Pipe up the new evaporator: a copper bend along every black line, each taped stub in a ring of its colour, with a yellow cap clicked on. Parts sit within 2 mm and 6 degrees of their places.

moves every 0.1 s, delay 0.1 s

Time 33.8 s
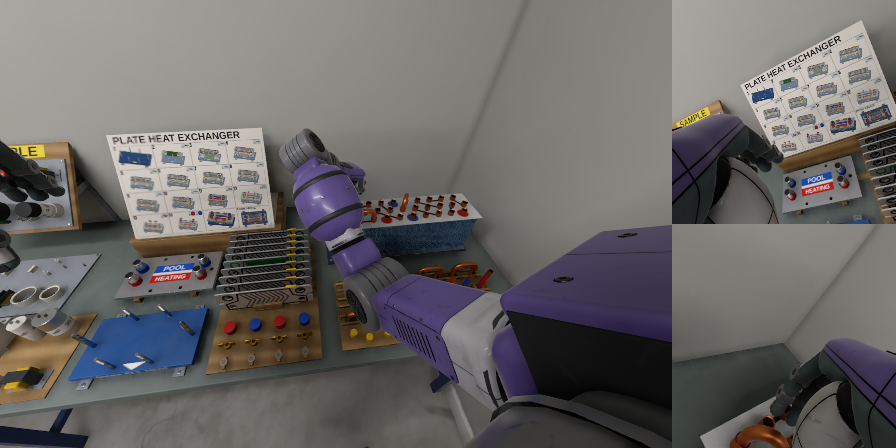C544 R510593373511599511578485561027t515525625i524568626m506568626r490540566e520585296 L422539292500600500545500411096t515512623i521394624m504394625r487393622e385510214 E473544

R503495459498485501500
R504506458498483501500e521526472
R504515459497482501500e524526469
R503520463497483501500e523523467
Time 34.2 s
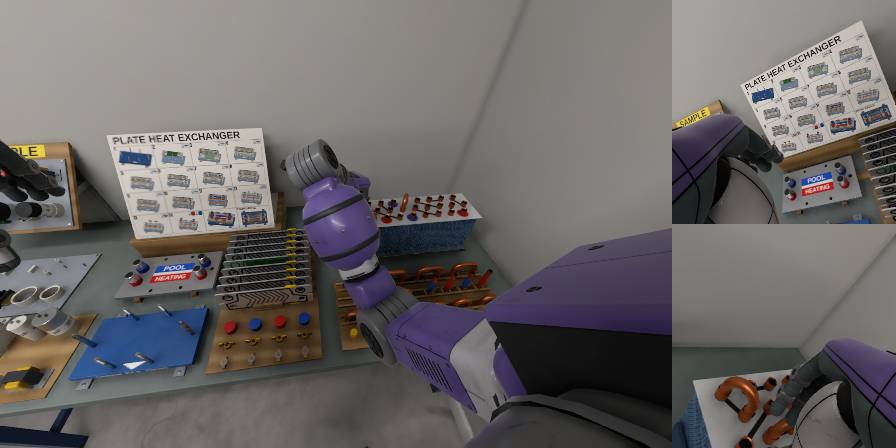C543 R511595356506599510561488578027t515526625i524568626m506568626r490540566e528597284 L422539292500600500545500411096t515512623i521394624m504394625r487393622e385510215 E473544

R503522466497483501500e523521466
R502523469497483501500e524517467
R502525470497483501500
R502524470497483501500
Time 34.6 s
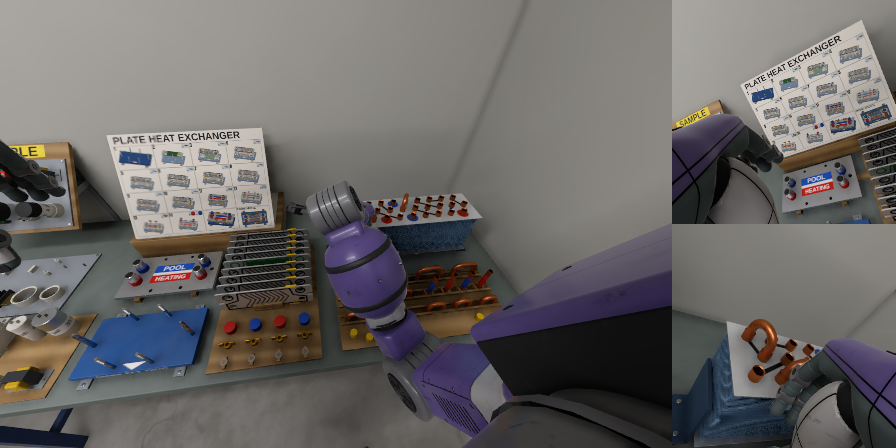C543 R512605342503600508539492592027t515526625i524568626m506568626r490540566e539604269 L422539292500600500545500411096t515512623i521394624m504394625r487393622e385510214 E473544

R503524469497483501500
R502524470497483501500e537505471
R502525471497483500500e549500480
R502528469497483500500e550496479
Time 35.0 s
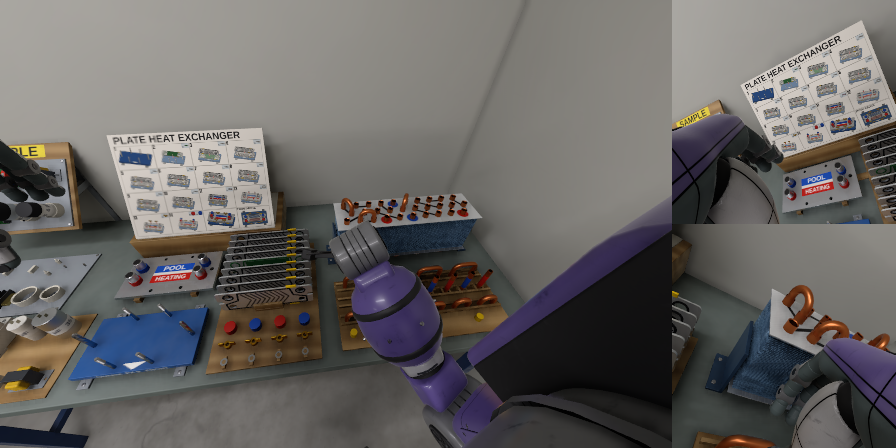C543 R513615328501600504514496599027t515526625i524568626m506568626r490540566e555607256 L422539292500600500545500411096t515512623i521394624m504394625r487393622e385510215 E473544

R502529469497484500500
R502531471497485500500
R501532477498487500500
R501527488499493500500
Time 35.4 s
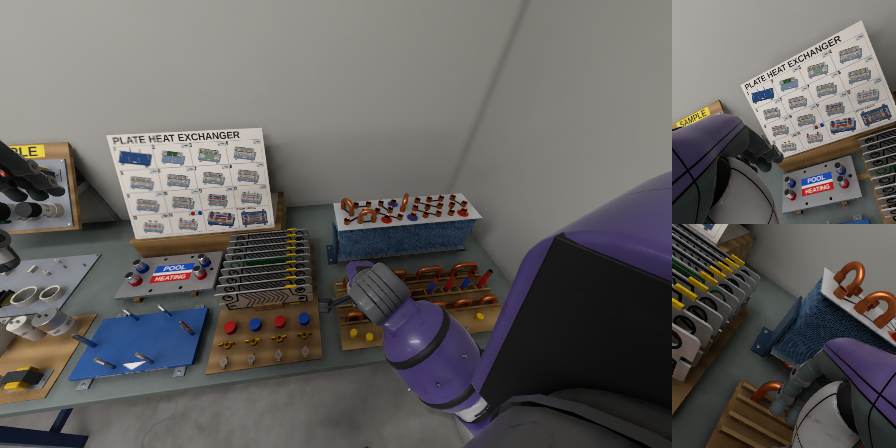C543 R514629316501600500491500600027t515526625i524568626m506568626r490540566e571604245 L422539292500600500545500411096t515512623i521394624m504394625r487393622e385510215 E473544

R501518496499498500500
R500508499
R500502500
hold
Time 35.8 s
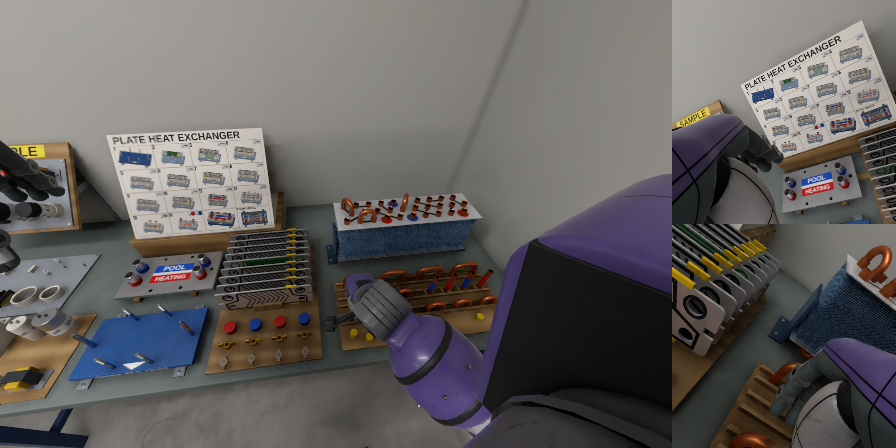C543 R514634315501600499489501599027t515526625i524568626m506568626r490540566e572603243 L422539292500600500545500411096t515512623i521394624m504394625r487393622e385510214 E473544

hold
R501511499500499501500t500505500i500494500m500494500
R501521499500498501500i500493500
R501518499t500505500i500493499m500494499
R500507500t500505500i499493499m500494499
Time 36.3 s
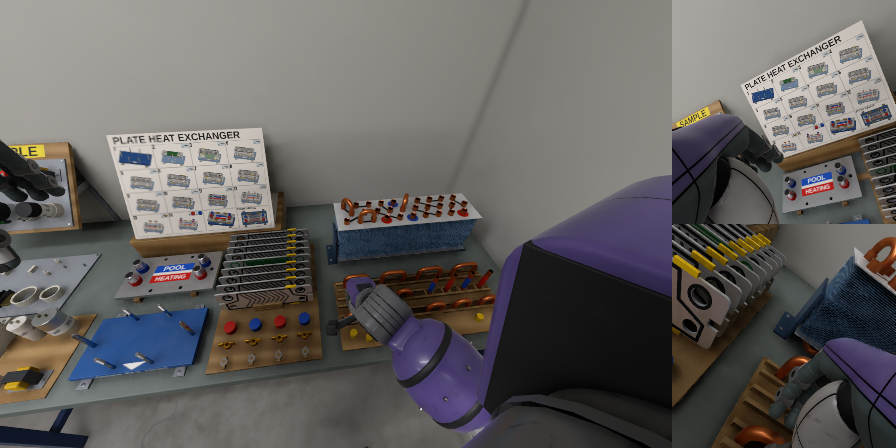C543 R514639314500600499487501599017t515530625i524562626m506563626r490540566e574602241 L422539292500600500545500411096t515512623i521394624m504394625r487393622e385510214 E473544

Rt500505500i500494500m500494500
Rt500505500i500495500m500495500
Rt500502500i500499500m500499500
Rt500506498i499498499m500498499r500500499
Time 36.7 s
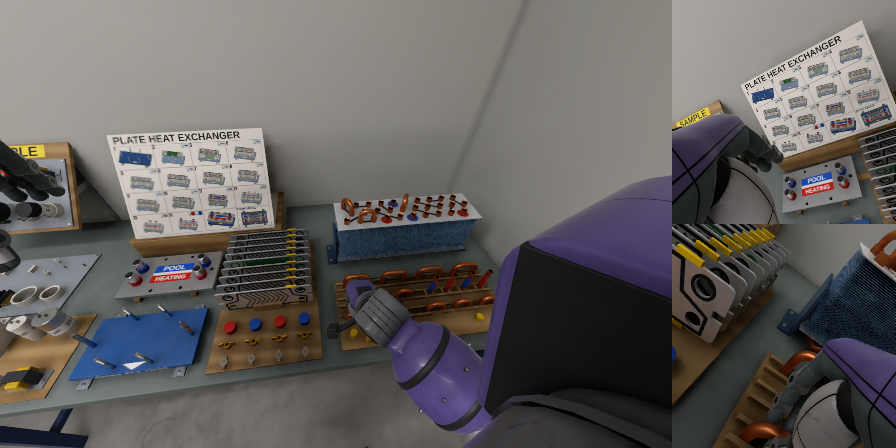C543 R514640314500600500487500599009t515533625i524557626m506558626r490540566e574602241 L422539292500600500545500411096t515512623i521394624m504394625r487393622e385510214 E473544

Rt501511496i499496498m500497498r500500497
Rt501512496i499494498m500495497
R500498500t501512496i499493497m500494497r500500497
R501488502500501500500i498493498r500500497
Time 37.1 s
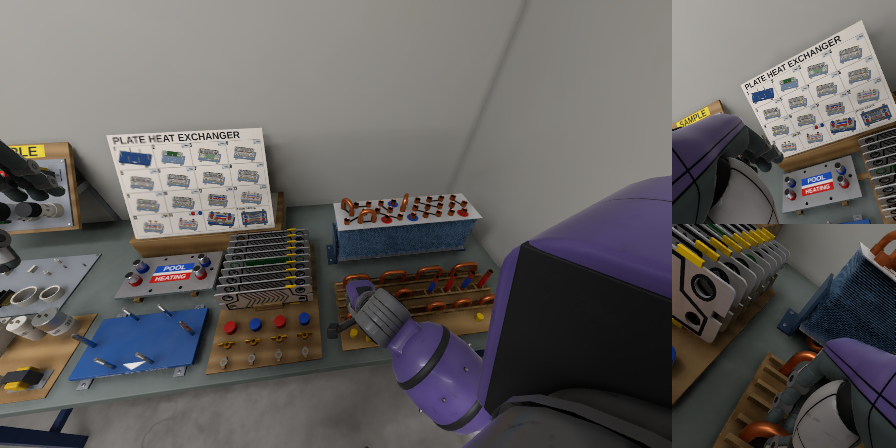C543 R514640314500600499487501599008t515534624i524557626m507558625r490540563e573602241 L422539292500600500545500411096t515512623i521394624m504394625r487393622e385510214 E473544

R503476505500502500500t501511497m499494498
R507466514500507500500r500500497e492504518
R511460523500513500500e485506527
R514458529500516500500r500501497
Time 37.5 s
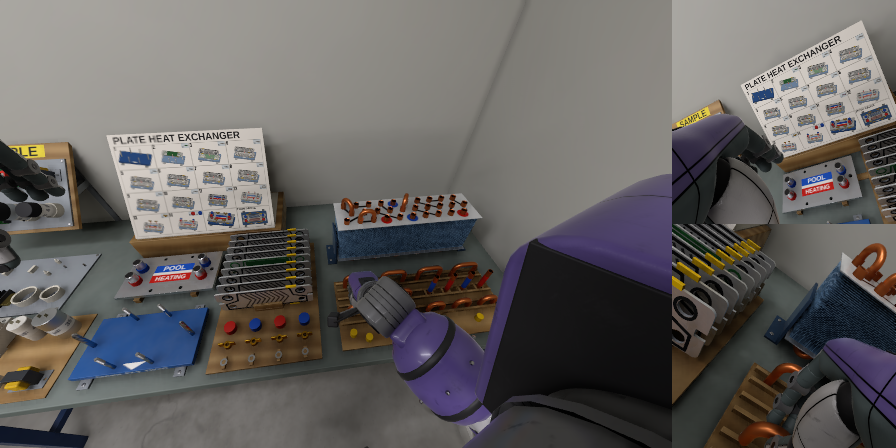C543 R516628319500600500495500600008t515534624i523557626m506557625r490540560e570604248 L422539292500600500545500411096t515512623i521394624m504394625r487393622e385510215 E473544

R515460532500517500500
R516461532500518500500
R516462531499518499500r500501498
R515463531500518499500
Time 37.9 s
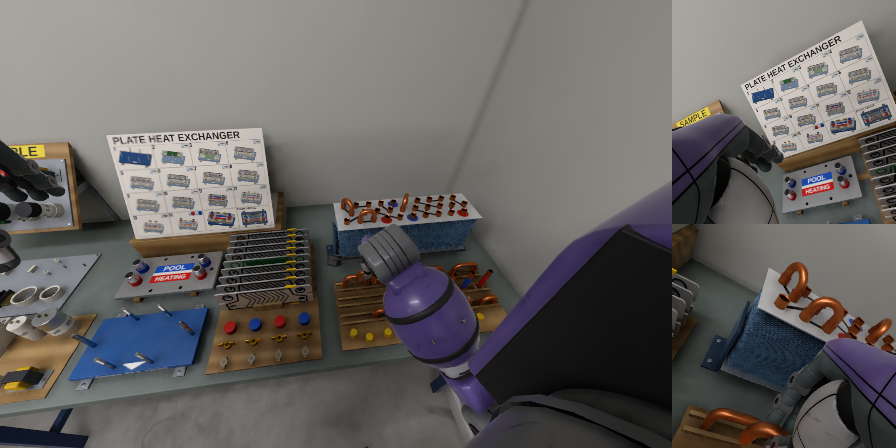C543 R523611332499600500521501598008t515534625i523557626m506557625r490541557e559605265 L422539292500600500545500411096t515512623i521394624m504394625r487393622e385510214 E473544

R514464532501518500500e448495532
R515465532500518500500e424493523
R514468531499518499500e430484527
R514472536500518499500e455477536
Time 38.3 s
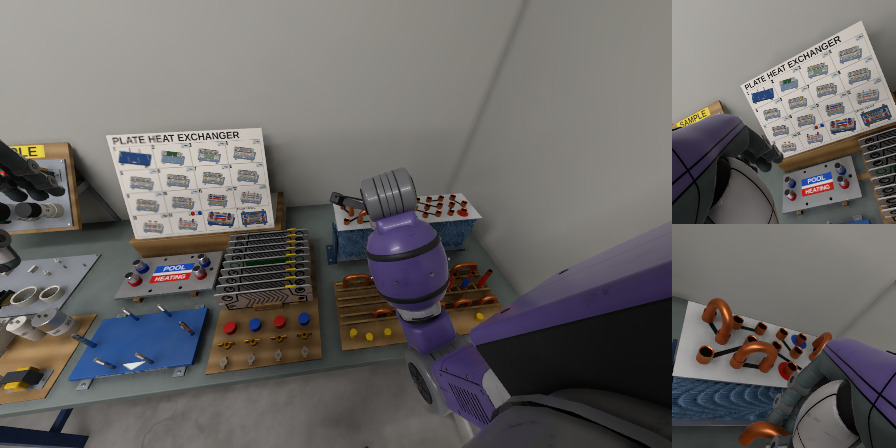C543 R529596346498600499547501589008t515534625i523557626m506557625r490542556e534600279 L422539292500600500545500411096t515512623i521394624m504394625r487393622e385510215 E473544

R514477541500518499500e478474540
R514484546500518499500
R513491550501517499500
R511503548501516499500
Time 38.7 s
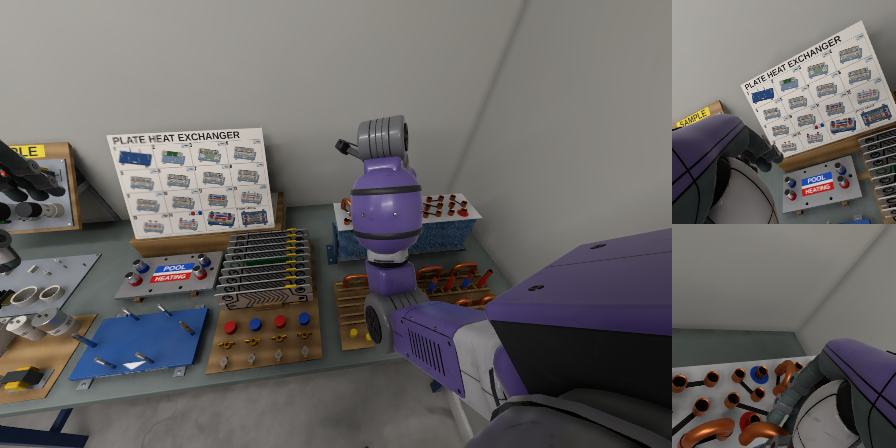C543 R535587364498600499569502573008t515534625i523557626m506557625r490542556e527589296 L422539292500600500545500411096t515512623i521394624m504394625r487393622e385510214 E473544

R509511543501513499500
R506517527501508499500
R503519512
R501513503
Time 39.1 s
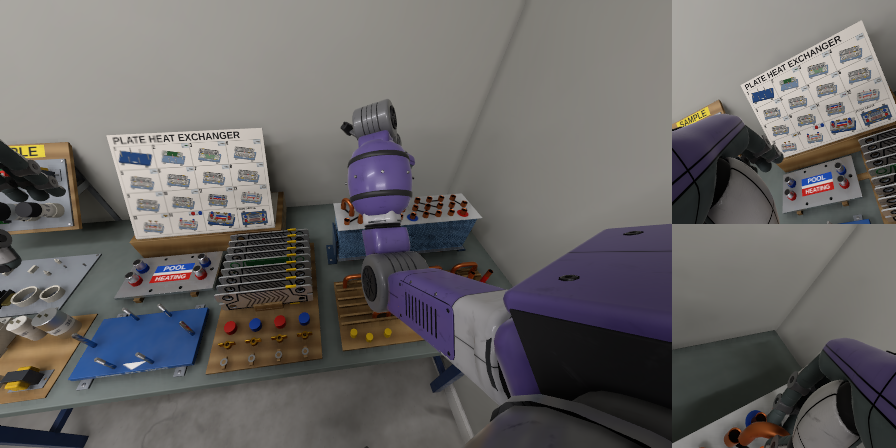C544 R538591379499600499580502560008t515534625i523557626m506557625r490542556e527584301 L422539292500600500545500411096t515512623i521394624m504394625r487393622e385510214 E473544

hold
R499501500501500500500
hold
R500501500501500499500
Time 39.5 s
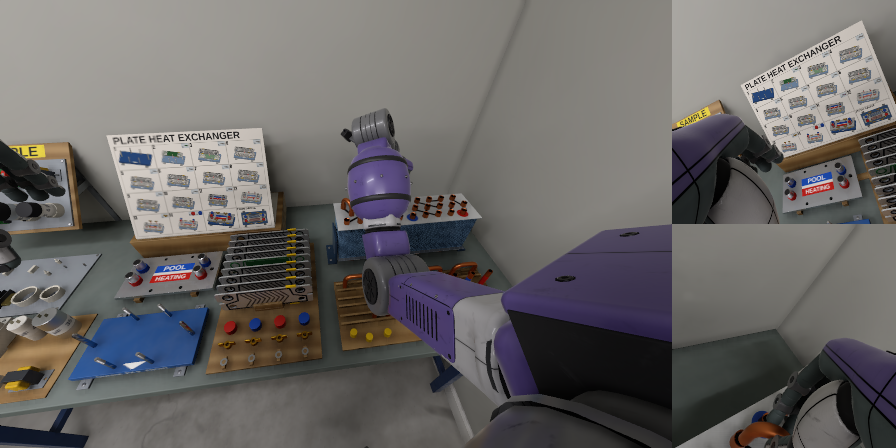C543 R538594379499600500580501560008t515534625i523557626m506557625r490542556e527584300 L422539292500600500545500411096t515512623i521394624m504394625r487393622e385510214 E473544

R501502500503500498500
R501503499505501497500
R500504499504501498500
R499504500
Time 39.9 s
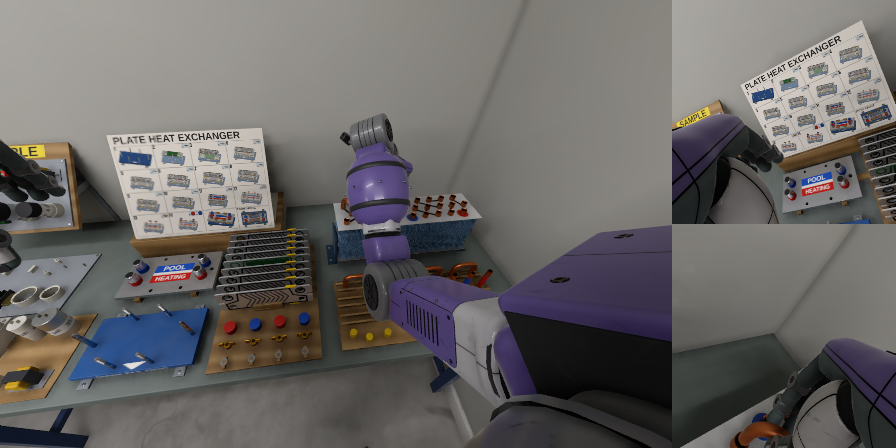C543 R539595379502600505580496560008t515534625i523557626m506557625r490542556e527587298 L422539292500600500545500411096t515512623i521394624m504394625r487393622e385510214 E473544

R500505500
R500506500
R500505500
R500504500
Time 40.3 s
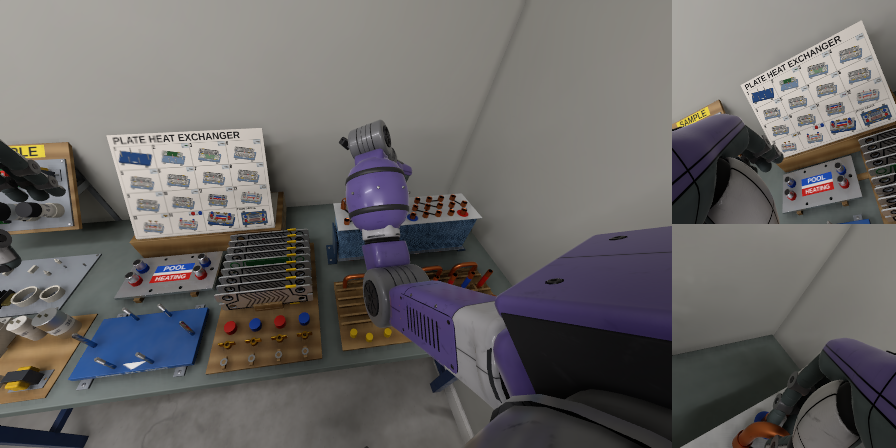C543 R539597379502600505580495560008t515534625i523557626m506557625r490542556e527588297 L422539292500600500545500411096t515512623i521394624m504394625r487393622e385510214 E473544

R500504500
R500503500
hold
hold
